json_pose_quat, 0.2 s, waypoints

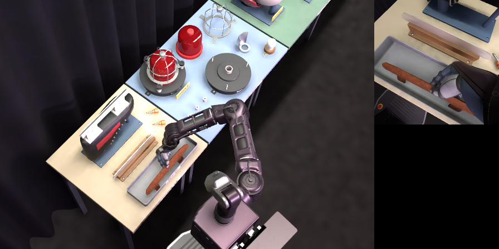R 420 -88 44, -60 26 -75, 79 13 -59, 0, tips 12 33 104, 19 44 105, 5 44 105, -9 36 47, -18 35 42. Base. Camera -134 424 1922, 30 -34 -89, -69 -72 4
{"arm": {"position": [0.420, -0.088, 0.044], "rotation": [0.329, -0.649, -0.674, 0.124], "gripper": 0.000, "thumb": [0.012, 0.033, 0.104], "index": [0.019, 0.044, 0.105], "middle": [0.005, 0.044, 0.105], "ring": [-0.009, 0.036, 0.047], "little": [-0.018, 0.035, 0.042]}, "base": [0.000, 0.000, 0.000]}

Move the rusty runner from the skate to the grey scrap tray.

{"arm": {"position": [0.420, -0.088, 0.043], "thumb": [0.012, 0.036, 0.103], "index": [0.019, 0.042, 0.104], "middle": [0.005, 0.042, 0.104]}}
